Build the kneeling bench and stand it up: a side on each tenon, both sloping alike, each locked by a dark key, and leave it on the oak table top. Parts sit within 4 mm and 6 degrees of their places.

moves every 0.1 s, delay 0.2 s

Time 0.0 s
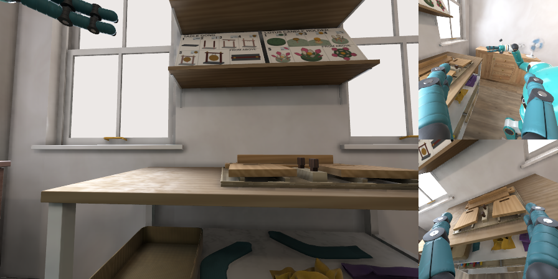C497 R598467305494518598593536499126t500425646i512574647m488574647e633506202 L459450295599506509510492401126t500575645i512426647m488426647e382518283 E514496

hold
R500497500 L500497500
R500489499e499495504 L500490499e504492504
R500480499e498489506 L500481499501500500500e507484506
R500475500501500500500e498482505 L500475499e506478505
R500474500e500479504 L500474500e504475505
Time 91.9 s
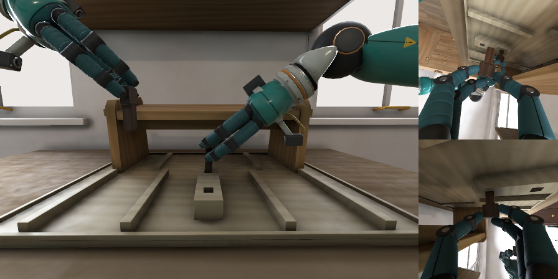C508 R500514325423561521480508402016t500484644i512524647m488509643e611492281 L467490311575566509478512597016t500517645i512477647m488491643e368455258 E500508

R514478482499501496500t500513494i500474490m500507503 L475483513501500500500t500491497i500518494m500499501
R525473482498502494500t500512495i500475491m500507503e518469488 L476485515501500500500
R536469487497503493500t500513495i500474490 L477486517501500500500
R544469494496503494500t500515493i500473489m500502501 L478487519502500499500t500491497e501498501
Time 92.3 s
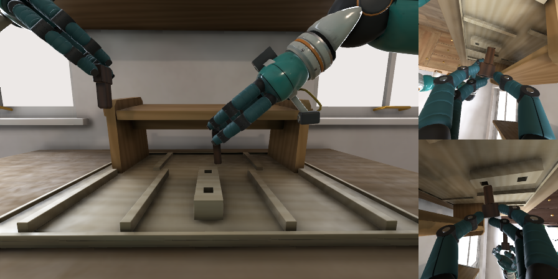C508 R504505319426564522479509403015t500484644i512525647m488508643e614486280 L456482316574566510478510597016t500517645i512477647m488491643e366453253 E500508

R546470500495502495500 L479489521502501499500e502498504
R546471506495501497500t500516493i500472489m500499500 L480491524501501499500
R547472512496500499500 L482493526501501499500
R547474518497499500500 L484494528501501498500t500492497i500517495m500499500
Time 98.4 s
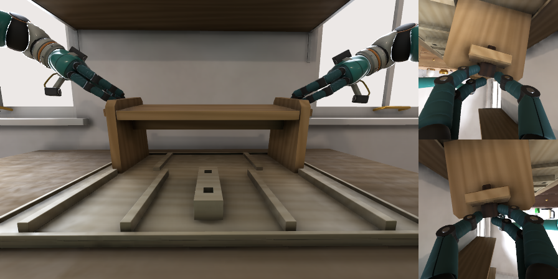C508 R554491358413547516485506401019t500482645i512523647m488512645e616484278 L440489359581556515481500598019t500519646i512477647m488490644e379466277 E500508

Rt500497499i500504500m500505500 Lt500504500i500496500m500495500
Rt500489500i500512500m500517501 Lt500511500i500488500m500484502
Ri500514500m500520501 Li500487499m500484502
Ri500515501m500513501 Li500487499m500487502
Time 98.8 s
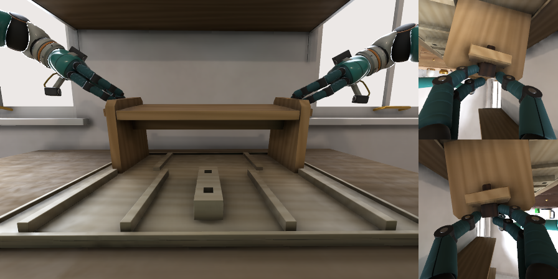C508 R554491358414548516485506401026t500478645i512525646m488517645e616484278 L440489359581556515481500598026t500523646i512475647m488486644e379466277 E500508

Ri500513501m500504500 Li500490500m500493501
Ri500511501m500499500 Li500492500
Rt500499500i500510501
R499498500 L501499499m500499500
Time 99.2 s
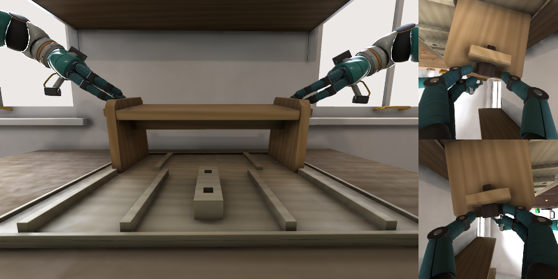C508 R555491358414548516485506401047t500469645i512535646m488532646e616484278 L440489359581556515481500598047t500532646i512465646m488471646e379466277 E500508

R504493499 L500495498i500496501
R510488497500501501500i500506501 L497490497i500497501
R517484494499505504500i500500501 L494485496i500499501
R521485492497510508500i500492500 L493482495i500506500
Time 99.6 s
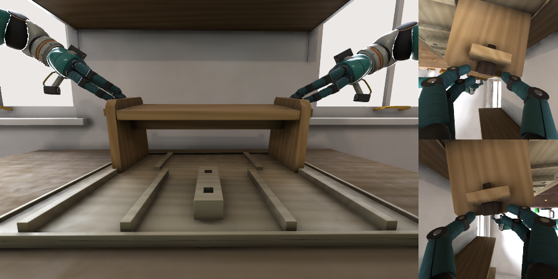C508 R556489358413547516485506401051t500468645i512542646m488531646e616484278 L440488358581556515481500598050t500532646i512461646m488470646e379465277 E500508

R519493491496515513500i500489500 L496480493501499501500i500509500
R514501491495518516500t500492501i500498500m500507501 L501480491502497503500
R512505490494519518500t500484501i500510500m500516501 L509482490503494505500
R512505490494520518500t500482500i500515500m500518500 L516486488504491507500
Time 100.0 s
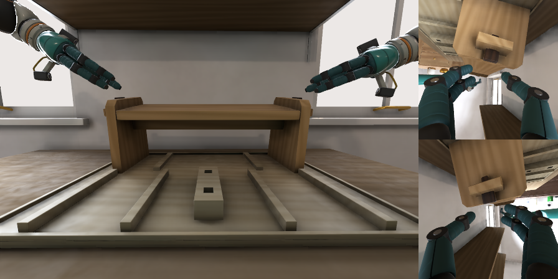C508 R564485355412536530468498405048t500468645i512535647m488531646e623483269 L438480356580557517480499598047t500532646i512466647m488469646e377462275 E500508

R512505490493519518500 L520489487505490508500
R511505489493519519500 L521491486505490508500
R511507490493519519500t500498500 L522492487505491507500
R511508490493518519500 L522491487506491507500
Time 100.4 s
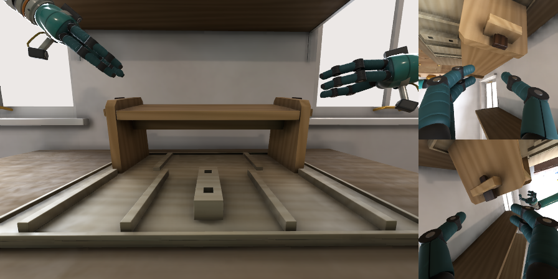C508 R569486351416517552445478419081t500450646i512548647m488549647e632487251 L445474351571563531468490594046t500532646i512469647m488469646e373456268 E500508

R511508490493517520500 L521491487506490508500
R511509490492517520500 L521490487505490508500
R511509489492517520500 L521490488505490508500
R511509489492517520500 L521492488505490508500e508487506
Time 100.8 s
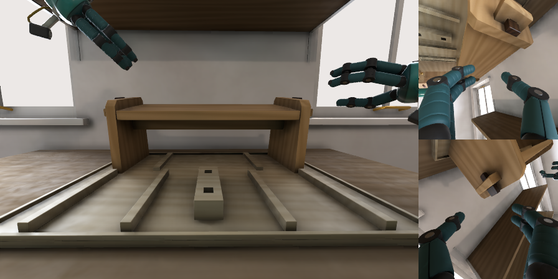C508 R574489347433500575436449442084t500449646i512549647m488550646e636494232 L455470345557568547455477586046t500532646i512469647m488469646e373450265 E500508

R511510489492516521500 L522492488505490507500e511486509
R511510489492515521500 L522491488505491507500e514487513
R511512489491514522500 L522491488505491508500e518485516
R511512489491513522500 L521491488505490508500
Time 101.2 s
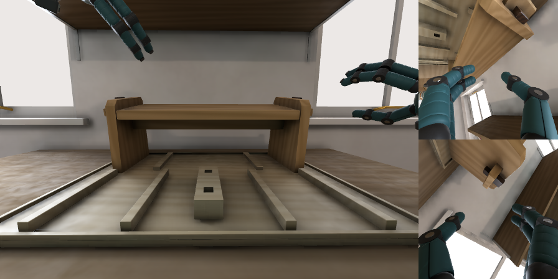C508 R580493342455492589445424465084t500449646i512549647m488550646e635501221 L464466340541569560447465577046t500532646i512469647m488469646e378444269 E500508

R511513489491512523500 L521491488506490507500
R511514489491511523500 L521491488506490507500
R511515489492510523500 L522491488505490508500
R511514489492509523500 L521491488505490508500
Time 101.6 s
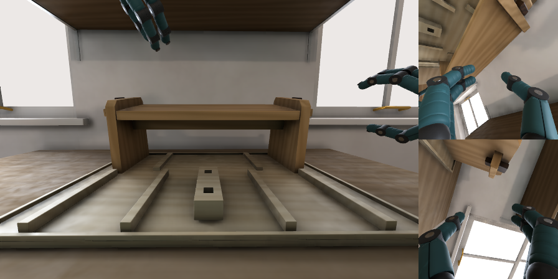C508 R584498338473492596466408482084t500449646i512549647m488550646e633508215 L472463336527567569442454567046t500532646i512469647m488469646e385439275 E500508

R509513490494507520500 L518493490504492506500
R506509493496505514500 L512495493503495504500
R503504497498502507500 L506497497502497503500
hold
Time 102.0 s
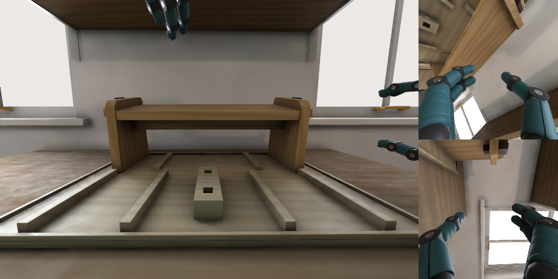C508 R589504333487496599497400495084t500449646i512549647m488550646e626519208 L480459331510564576439444556046t500532646i512469647m488469646e401431283 E500508

hold
hold
B500501500
B499504500
B498507500
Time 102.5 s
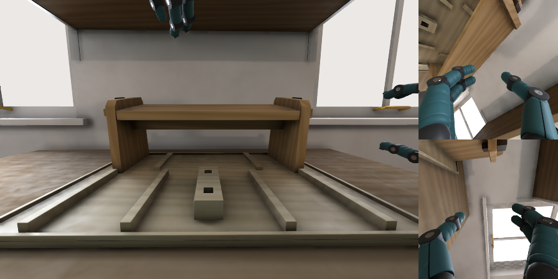C508 R590504333488496599498400496084t500449646i512549647m488550646e626519207 L481459331508564577439443554046t500532646i512469647m488469646e402430284 E500508

B498511500
B498515500
B497519500
R499500500 B496522500
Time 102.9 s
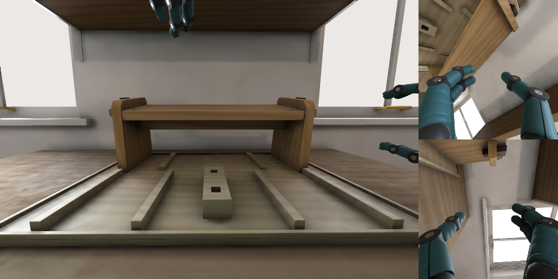C508 R590504333488496599498400496084t500449646i512549647m488550646e626519208 L481459331508564577439443554046t500532646i512469647m488469646e402430284 E500508

B496525500
B495527500
B495530500
B494532500
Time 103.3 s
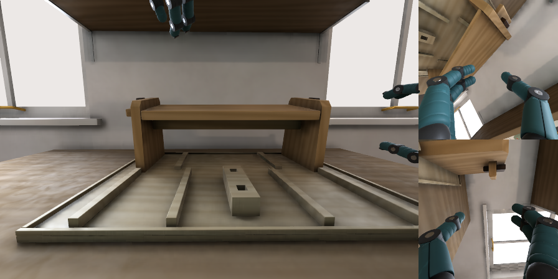C508 R590504333488496599498400496084t500449646i512549647m488550646e628519208 L481459331508564577439443554046t500532646i512469647m488469646e404430284 E500508

B494534500
B494536500
B493538500
B493539500
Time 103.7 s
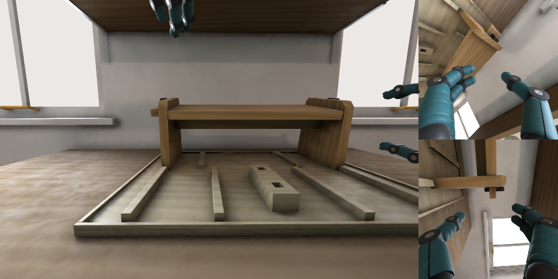C508 R590504333488496599498400496084t500449646i512549647m488550646e626519208 L481459331508564577439443554046t500532646i512469647m488469646e402430284 E500508

B493539500
B493539500
B493538500
B494537500
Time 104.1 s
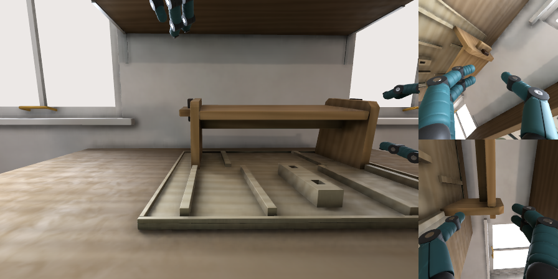C508 R590504333488496599498400496084t500449646i512549647m488550646e626519207 L481459331508564576439443554046t500532646i512469647m488469646e402430284 E500508

B494537500
B494536500
B494534500
B494531500
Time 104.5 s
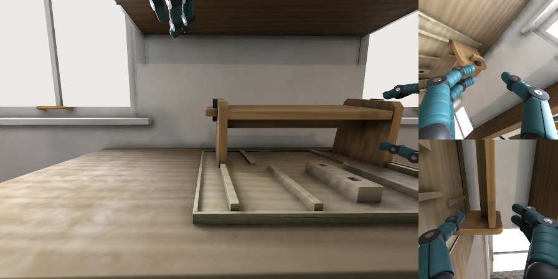C508 R590504333488496599498400496084t500449646i512549647m488550646e626519207 L481459331508564576439443554046t500532646i512469647m488469646e402430284 E500508

B495529500
B496526500
B496524500
B496521500
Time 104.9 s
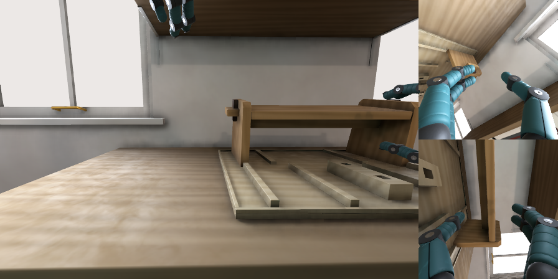C508 R590504333488496599498400496084t500449646i512549647m488550646e628519208 L481459331508564577439443554046t500532646i512469647m488469646e404430284 E500508

B497517500
B498513500
B498509500
B499506500
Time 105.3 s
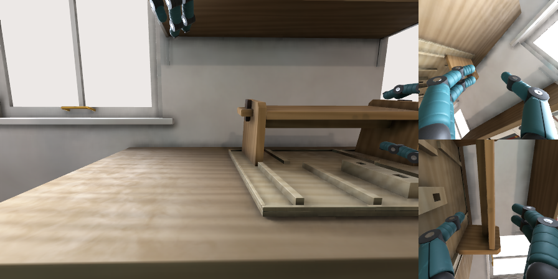C508 R590504333488496599498400496084t500449646i512549647m488550646e626519208 L481459331508564577439443554046t500532646i512469647m488469646e402430284 E500508

hold
hold
hold
hold
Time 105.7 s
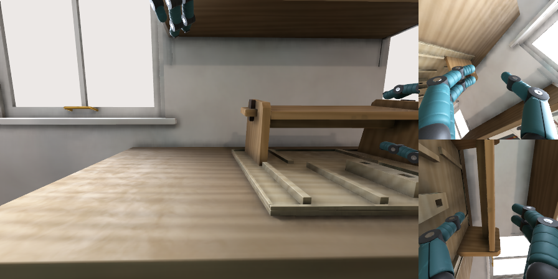C508 R590504333488496599498400496084t500449646i512549647m488550646e626519207 L481459331508564576439443554046t500532646i512469647m488469646e402430284 E500508

hold
hold
hold
R500500502t500501500m500499500
R498500512
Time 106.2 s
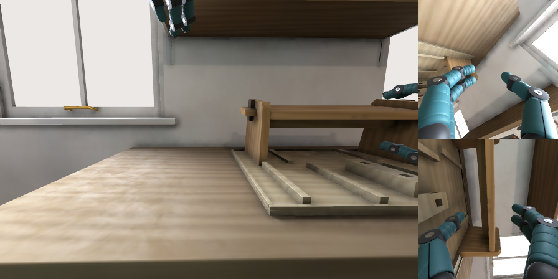C508 R590504333488496599498400496084t500449646i512549647m488550646e626519207 L481459331508564576439443554046t500532646i512469647m488469646e402430284 E500508

R496500524t500502500
R495499536t500505500i500497500m500497500
R494499544499500499500t500502500i500498500m500498500
R493499547t500503500i500498500m500497500
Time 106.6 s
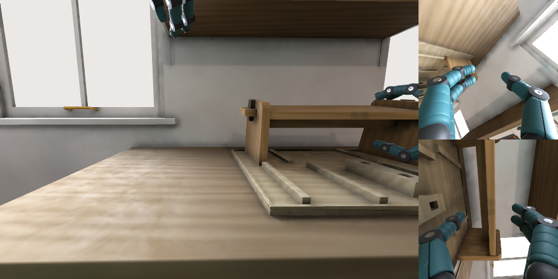C508 R588504340488496599498400496082t500450646i512549647m488549646e626521218 L481459331508564577439443554046t500532646i512469647m488469646e402430284 E500508

R493499546499499500500t500501500i500498500
R494499541499499500500t500503500i500497500m500496500
R495499535t500501500m500497500
R496500526t500502500i500497500m500497500
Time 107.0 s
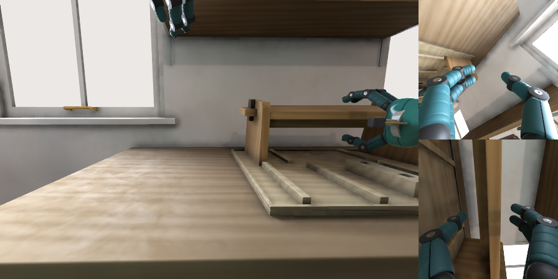C508 R586504360487497599498400496076t500453646i512547647m488546646e624520237 L481459331508564576439443554046t500532646i512469647m488469646e402430284 E500508

R497500518t500508500i500493500m500493500
R498500512t500499500i500499500m500499500e499495512
R499500509t500499500i500500499e500495508
Rt500498500i500501500e500497504
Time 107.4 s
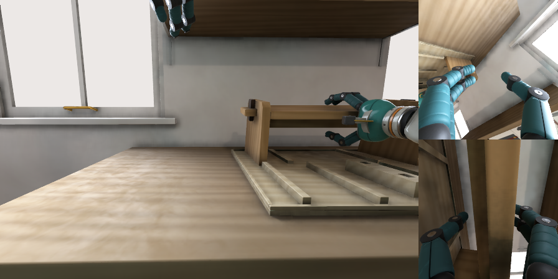C508 R584504370487497599498400497069t500457646i512543647m488542646e622519245 L481459331508564576439443554046t500532646i512469647m488469646e402430284 E500508

R500500501
hold
Rt500504500i500496500m500496500
Rt500512500i500488500m500488500
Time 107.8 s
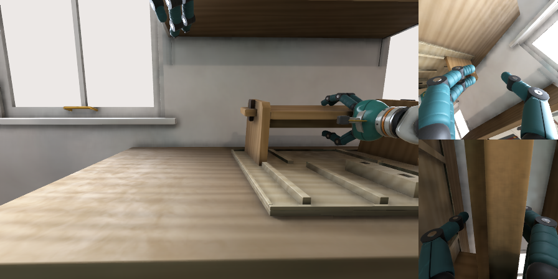C508 R584504372487497599498400497069t500456646i512543647m488542646e622518247 L481459331508564576439443554046t500532646i512469647m488469646e402430284 E500508

Rt500512500i500488500m500488500
Rt500512500i500488500m500488500
Rt500503499i500497499m500497499
Rt500513497i500490498m500491498
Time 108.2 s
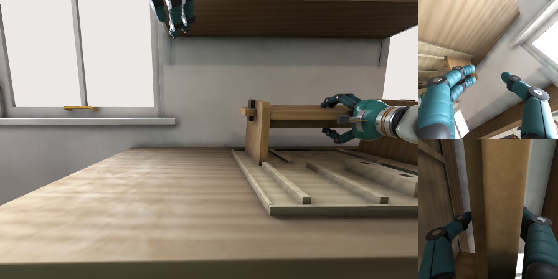C508 R584504372487497599498400497053t500465646i512535647m488535647e622518247 L481459331508564576439443554046t500532646i512469647m488469646e402430284 E500508

Rt500522493i500483496m500483496
Rt500524492i500481495m500481495
Rt500526492i500478495m500478495
Rt500525492
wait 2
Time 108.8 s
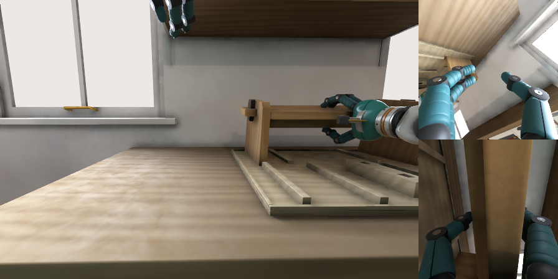C508 R584504372487497599498400497050t500467645i512534647m488534646e622518247 L481459331508564576439443554046t500532646i512469647m488469646e402430284 E500508

R500496500
R500491500
R500486500
R500481499
R498477498501499500500t500529492i500484496m500484496
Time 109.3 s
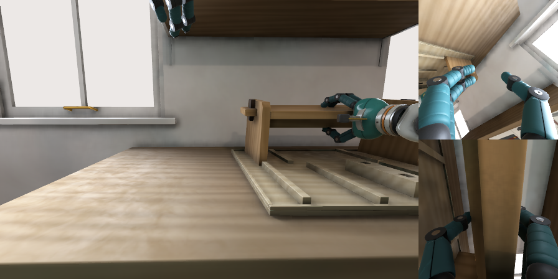C508 R584502372487498599498400498050t500463645i512531646m488531646e623516247 L481459331508564576439443555046t500532646i512469647m488469646e402430283 E500508

R494475497501497500500i500485496m500485496
R490476496501495500500
R486483494501493500500
R479488492501490500500
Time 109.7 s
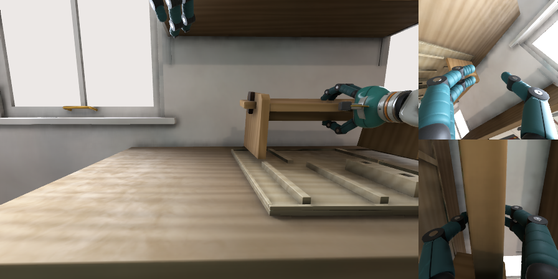C508 R583496372484498599498400498050t500459645i512527646m488527645e625512248 L481459331508564576439443554046t500532646i512469647m488469646e402430283 E500508

R474493489501487500500
R469494488501485500500
R467496488500484500500
R464496488500482500500
